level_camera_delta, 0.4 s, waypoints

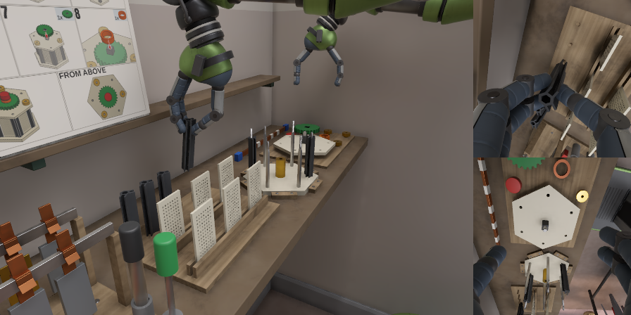R 231 149 981, -7 98 -20, 94 0 -33, 100, tips 0 -59 145, 12 58 147, -12 57 146. L -89 163 584, -32 94 10, 90 34 -26, 3, tips 0 11 146, 12 -9 147, -12 -9 147. Base. Camera 351, -1 36 93, 100 3 0

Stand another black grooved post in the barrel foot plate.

R501500500500500500501t500501500i500501500m500501500 L603456561507407490497t500491496i500507497m500509497 B500500500
